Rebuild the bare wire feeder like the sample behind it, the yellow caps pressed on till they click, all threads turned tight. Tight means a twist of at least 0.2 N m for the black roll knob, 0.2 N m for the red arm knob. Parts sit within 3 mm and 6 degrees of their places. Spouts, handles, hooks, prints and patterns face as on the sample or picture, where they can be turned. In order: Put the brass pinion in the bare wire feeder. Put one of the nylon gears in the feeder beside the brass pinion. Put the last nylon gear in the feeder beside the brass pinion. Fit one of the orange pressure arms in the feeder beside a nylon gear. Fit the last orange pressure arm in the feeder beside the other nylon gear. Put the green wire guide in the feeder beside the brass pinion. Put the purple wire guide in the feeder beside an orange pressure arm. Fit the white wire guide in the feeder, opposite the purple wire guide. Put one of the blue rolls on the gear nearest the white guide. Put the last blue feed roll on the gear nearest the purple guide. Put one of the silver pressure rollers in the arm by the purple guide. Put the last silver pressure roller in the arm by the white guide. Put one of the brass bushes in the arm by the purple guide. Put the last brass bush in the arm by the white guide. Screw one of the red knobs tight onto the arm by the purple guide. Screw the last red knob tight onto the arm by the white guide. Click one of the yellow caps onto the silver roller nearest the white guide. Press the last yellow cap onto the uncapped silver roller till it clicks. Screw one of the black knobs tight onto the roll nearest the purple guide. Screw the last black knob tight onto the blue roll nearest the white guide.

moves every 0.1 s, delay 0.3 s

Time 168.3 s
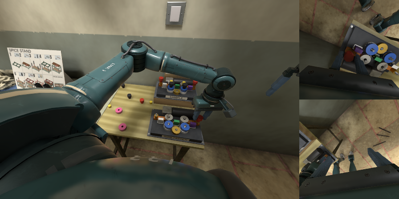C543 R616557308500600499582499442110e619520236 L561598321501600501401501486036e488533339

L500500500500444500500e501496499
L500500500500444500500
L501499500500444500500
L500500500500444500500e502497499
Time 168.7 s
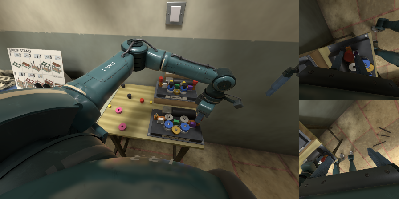C543 R616557308500600499582499442110e619520236 L561598321501600501443501418036e488532339

L500500500500444500500
L500500500500444500500
L500500500500444500500e500495499
L500500500500444500500
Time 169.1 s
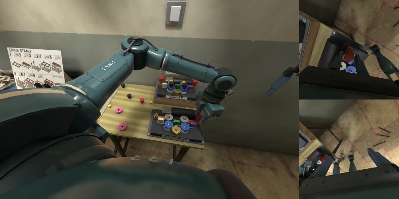C543 R616557308500600499582499442110e619520236 L561598321500600501521501402036e489530339

L500500500500443500500
L500500500500444499500e501494499
L500500500501444499500
L500499500500444500500
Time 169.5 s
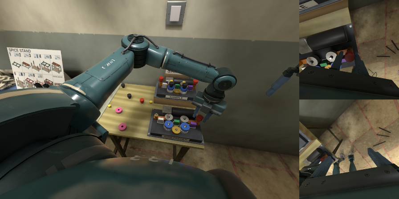C543 R616557308500600499582499442110e619520236 L561598321500600500585500448036e489528338

L500500500500444500500e502494498
L500500500500443500500
L500500500500448500500
L500500500500466500500
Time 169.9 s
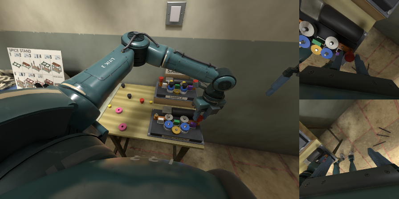C543 R616557308500600499582499442110e619520236 L561598321501600500597499525036e489526338

hold
hold
L500500500500500500486
hold
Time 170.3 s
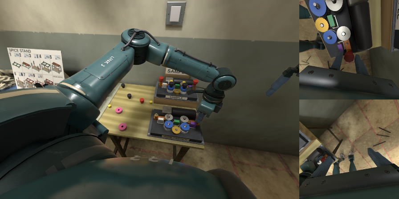C543 R616557308500600499582499442110e619520236 L561598321500600500558500582036e490524337

hold
hold
L500500500500504500500
L500500500500524500500
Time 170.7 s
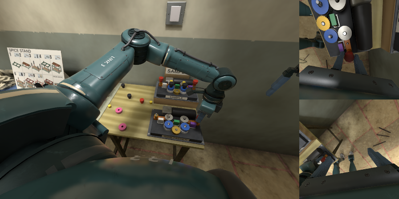C543 R616557308500600499582499442110e619520236 L561598321500600500556499583029e490524337

L500500500500545500500e499503501
L500500500500555500500
L499500500500554500500
L499500500500534500500
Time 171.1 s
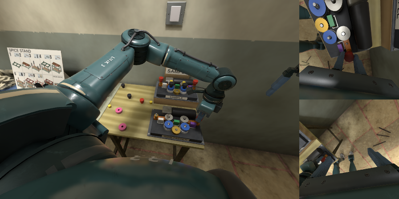C543 R616557308500600499582499442110e619520236 L561598321500600500567499574028e489525337

hold
L499500500500502500500
hold
hold
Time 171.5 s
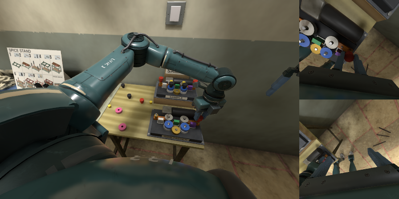C543 R616557308500600499582499442110e619520236 L561598321501600501599499515028e489527338

L499500500500523500500e499498500
L499500499500546500500
L499500499500556500500
L499500499500553501500e499504501
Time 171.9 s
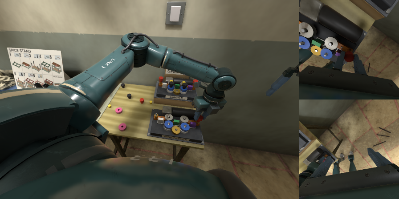C543 R616557308500600499582499442110e619520236 L561598321501600501599499513028e489527338

L499500500500536501500
hold
hold
L499500500500502500500
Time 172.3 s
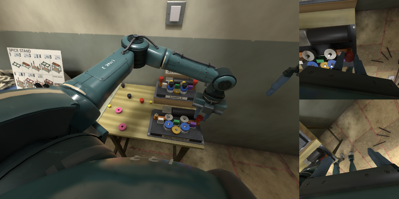C543 R616557308500600499582499442110e619520236 L561598321501600501585500447028e489529338

hold
L499500500500502500510
L499500500500501500508
hold
hold
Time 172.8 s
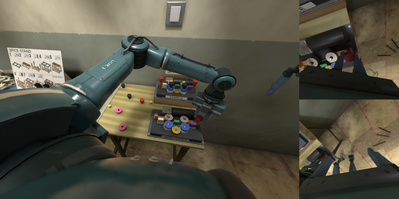C543 R616558308500600499582499442110e619520236 L561598321501600501578500437028e489529338

L500499500
L500491500
L498482502500499500500
L488477509500495500500
L476478516500490500500
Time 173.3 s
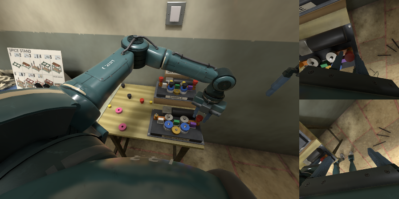C543 R616558308500600499582499442110e619520236 L561598321501600501577500436036e489529338

L465482523500486500500e462487510
L458488527500484500503e457488509
L455493529500482500500
L455497529499482501504
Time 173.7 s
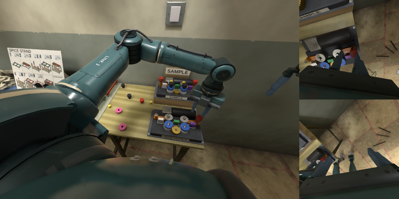C543 R616558308500600499582499442110e619520236 L556590325501600501581500442036e482525340

L456500529499481501500
L457502528500481500500
L457504527501481500500
L457505527500481501503e460503496
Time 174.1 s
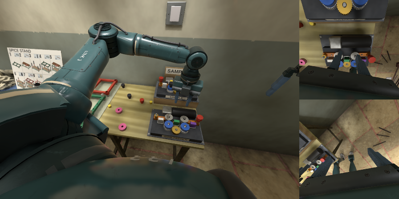C543 R616557308500600499582499442110e619520236 L538586337501600501593499464042e463522344

L458507528500481501500e462504494
L458510528500481500500e464508493
L456514528500482500500e463510491
L457516527500483500500e466511490
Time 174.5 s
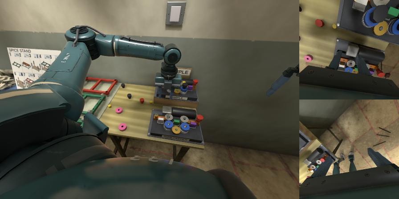C543 R616557308500600499582499442110e619520236 L519588348501600501600499491045e444524343

L459521526500483501500e473511491
L463525523500485501500
L473526517500489500500
L483525511501493500500
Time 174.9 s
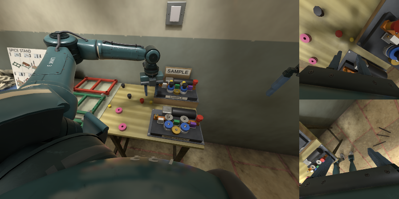C543 R616557308500600499582499442110e619520236 L502593360501600501598499518045e429528339

L492520505
L497515501500499500500
L500510500
L500507500
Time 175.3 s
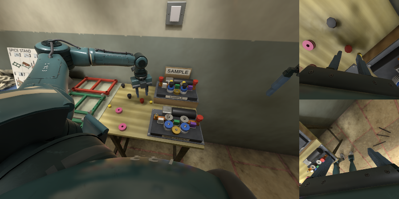C543 R616557308500600499582499442110e619520236 L490603368501600501594499534045e422532337

hold
hold
hold
hold
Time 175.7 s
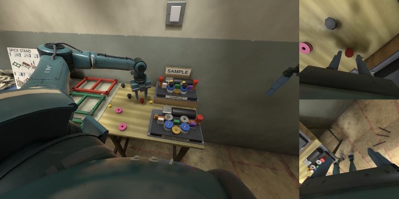C543 R616557308500600499582499442110e619520236 L489608368501600501594499535045e423534337

L501507500
L501514500
L500515500
L500510500
L500505500
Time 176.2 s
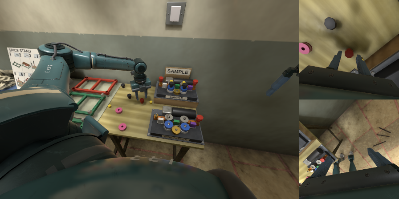C543 R616557308500600499582499442110e619520236 L489609368501600501594499535045e423534337

hold
hold
L500500500500500500478
hold
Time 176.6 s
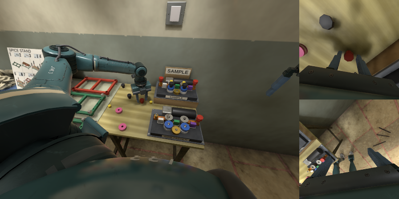C543 R616557308500600499582499442110e619520236 L489614368501600501594499535045e424536338

hold
hold
hold
hold
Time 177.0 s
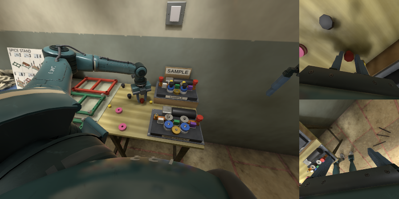C543 R616557308500600499582499442110e619520236 L489614368501600501594499535031e424536338

L500500500500500500494
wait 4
L500491499500499500500
L501482498500497500500
L503472495500494500500e498488498
L506467489500491500500
L512463480500488500500
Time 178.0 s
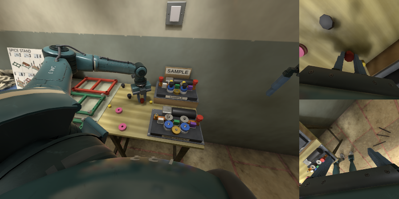C543 R616557308500600499582499442110e619520236 L489613368501600501594499535028e423536338

L516464472500485500500
L519469466499483501500
L521474462499482500500
L523480459500483500500
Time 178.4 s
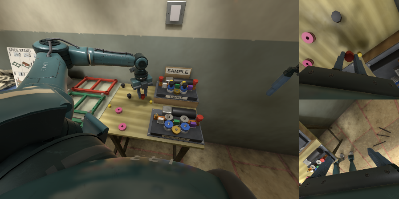C543 R616557308500600499582499442110e619520236 L492599363501600501588498547028e422530336

L524486458500484500500
L523493459499485500500e523489507
L521500463499487500500e522488506
L516507471500490500500e519495506
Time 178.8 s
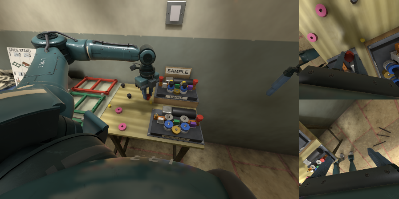C543 R616557308500600499582499442110e619520236 L500588348501600501574499567028e425526338

L510513481500494500500e513502505
L505514491e508503503
L501513497
L500508500
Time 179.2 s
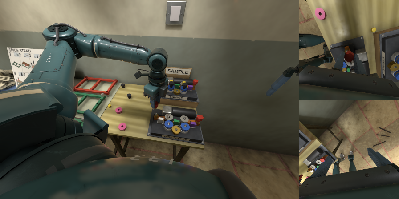C543 R616557308500600499582499442110e619520236 L509588332500600501561499579028e435523340

L500506501
hold
hold
hold
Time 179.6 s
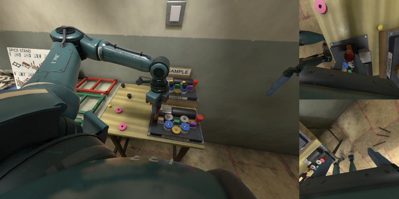C543 R616557308500600499582499442110e619520236 L510593330500600501559499581028e437524341

L500504500
L500508500
L500510500
L500507500
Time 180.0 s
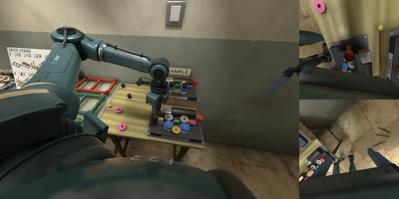C543 R616557308500600499582499442110e619520236 L510593330501600501559499581028e437524341

L500504500
hold
hold
L500502500500522500500
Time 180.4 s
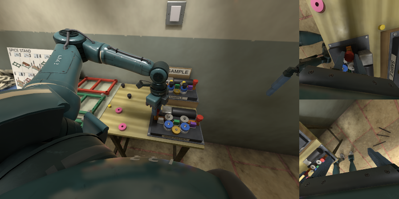C543 R616557308500600499582499442110e619520236 L510597330500600501559499581028e437526342

L500502500500544500500
L500502500500555500500e501500500
L500502500500556500500
L500502500500556500500
L500502500500556500500
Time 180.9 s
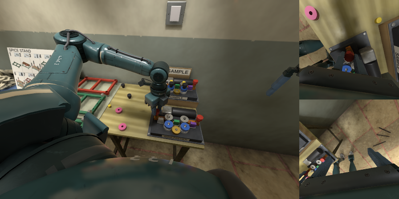C543 R616557308500600499582499442110e619520236 L510597330500600501580499560028e437526342

L500502500500556500500e500500500
L500502500500555500500
L500502500500556500500
L500502500499556500500e500501500
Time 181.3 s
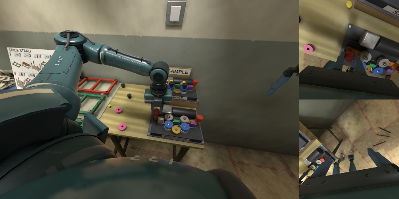C543 R616557308500600499582499442110e619520236 L510597330501600501599500484028e437527342

L500502500500556500500
L500502500500556500500
L500502500500556500500
L500502500500556500500e501500500
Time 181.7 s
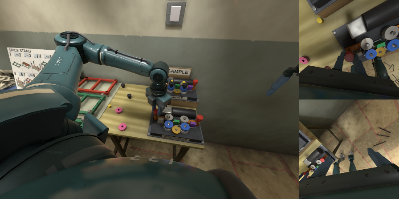C543 R616557308500600499582499442110e619520236 L510597330501600501558500418028e437527342

L500502500500556501500
L500502500500556501500
L500502500500556500500e500501500
L500502500500556500500
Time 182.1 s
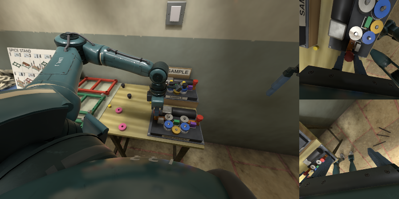C543 R616557308500600499582499442110e619520236 L510597330501600501482501402028e437528342

L500502500500556500500
L500502500500556500500e500502500
L500502500500556500500
L500502500500556500500
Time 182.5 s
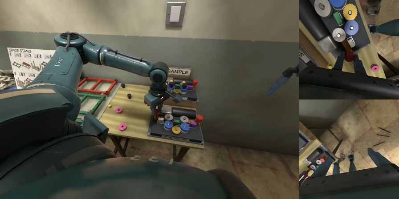C543 R616557308500600499582499442110e619520236 L510597330501600501417502445028e437528342

L500502500500556500500e501499500
L500502500500556500500
L500502500500555501500
L500502500500556500500
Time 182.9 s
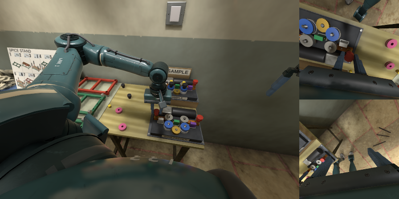C543 R616557308500600499582499442110e619520236 L510597330501600501402501521028e436529342

L500502500500557500500e501500500
L500502500500553500500
L500502500500534500500
L500502500500513500500
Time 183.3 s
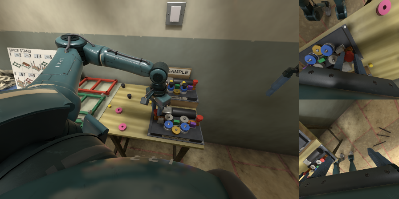C543 R616557308500600499582499442110e619520236 L510597330501600500446500584028e436529342

hold
L500502500500501500500
hold
hold
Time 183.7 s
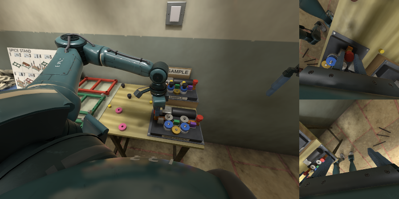C543 R616557308500600499582499442110e619520236 L510597330501600500493500600028e437529342

L500502500500477500510
L500502500500454500508e500499500
L500501500500443500500
L501499500501443500500
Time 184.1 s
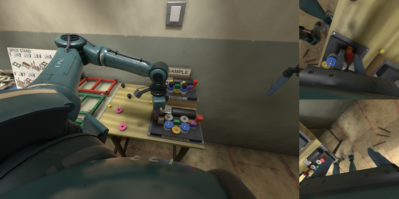C543 R616557308500600499582499442110e619520236 L510597330501600500494500600028e437529342

L500500500500442500500e500499500
L500500500500442500500
L500500500500442500500
L500500500500442500500e500498500
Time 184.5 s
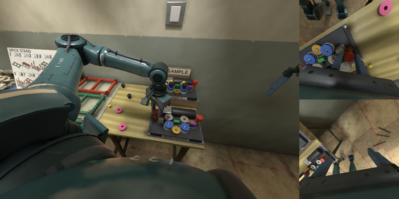C543 R616557308500600499582499442110e619520236 L510597330501600501429500570036e437529342

L500500500500443500500
L500499500500443500500
L500500500500443500500e500499500
L500500500500442500500
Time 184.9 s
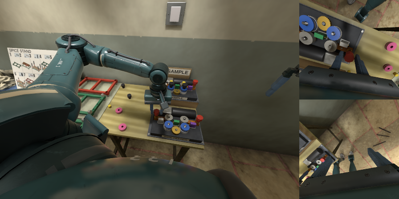C543 R616558308500600499582499442110e619520236 L510598330501600501400501494036e437529342

L500500500500442500500e500498500
L500500500500442500500
L500500500500442500500e500498500
L500500500500442500500
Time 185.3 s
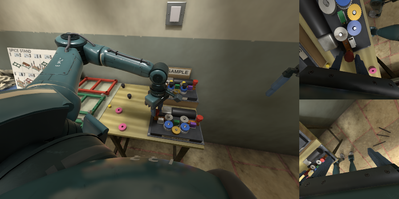C543 R616558308500600499582499442110e619520236 L510597330501600501437502422036e437528342

L500499500500442500500e499498500
L500499500500443500500
L500500500500442500500e500497500
L500500500500442500500
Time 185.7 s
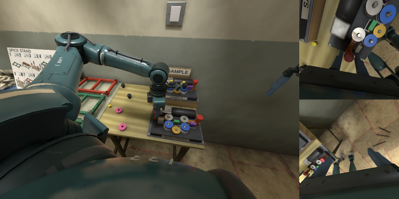C543 R616557308500600499582499442110e619520236 L510597330501600501516501401036e437528342

L500500500500442499500
L500500500500442499500e500497499
L500500500500443500500
L500499500500450500486
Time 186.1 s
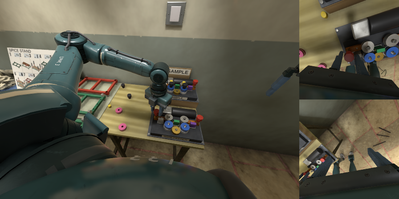C543 R616557308500600499582499442110e619520236 L510597330500600501583500445036e438527342

L500500500500489500500
L500500500500531500500
L500501500500553500500e500500500
L500501500500558500500
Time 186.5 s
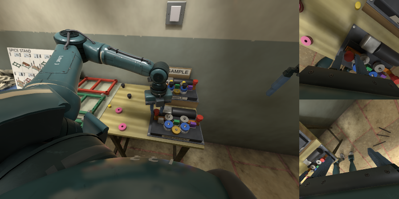C543 R616557308500600499582499442110e619520236 L510597330500600501598499521033e437526342

L500501500500557500500
L500500500500557500500e499501500
L500500500500557500500
L500501500500558500500
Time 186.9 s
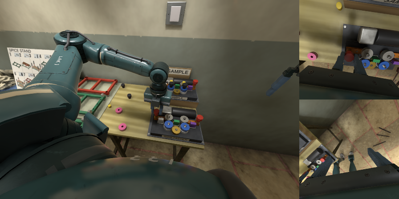C543 R616557308500600499582499442110e619520236 L510597330501600501593500462028e437527342

L500501500500558500500e500501500
L500501500500558500500
L500501500500558501500
L500501500500558500500e500499500
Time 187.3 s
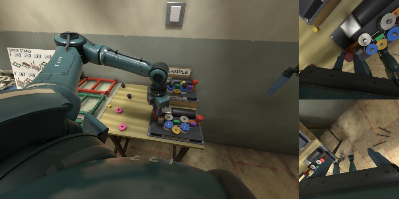C543 R616557308500600499582499442110e619520236 L510597330501600501535501406028e437528342

L500501500500558500500
L500501500500557500500
L500501500500557500500
L500501500500558500500e500500500
